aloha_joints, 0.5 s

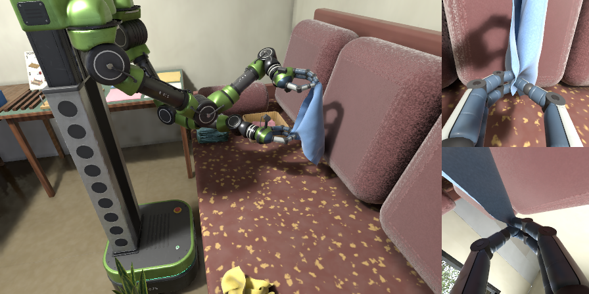R joints -23 45 75 -80 -112 -2, 754 -191 1115, 69 -72 -2, 64 60 48, 0, tips 0 -3 144, 12 1 146, -12 3 147. L joints -36 20 76 53 -16 40, 704 -180 901, 99 -15 -8, -15 -99 -1, 0, tips 0 6 141, 12 -7 144, -12 -7 144. Torso joints 519. Base. Camera 322 -1043 1454, 9 83 -55, 99 -14 -5
[-0.625, 0.346, 1.334, 0.927, -0.285, 0.693, 0.00, 0.000, 0.006, 0.141, 0.012, -0.007, 0.144, -0.012, -0.007, 0.144, -0.396, 0.781, 1.301, -1.400, -1.958, -0.042, 0.00, 0.000, -0.003, 0.144, 0.012, 0.001, 0.146, -0.012, 0.003, 0.147, 0.519, 0.000, 0.000, 0.000]

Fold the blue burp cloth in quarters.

[-0.506, 0.244, 1.561, 1.048, -0.660, 0.644, 0.00, 0.000, -0.010, 0.132, 0.012, 0.006, 0.138, -0.012, 0.007, 0.137, -0.337, 0.587, 1.698, -1.155, -1.870, -0.026, 0.00, 0.000, 0.020, 0.130, 0.012, -0.017, 0.135, -0.012, -0.018, 0.135, 0.519, 0.000, 0.000, 0.000]
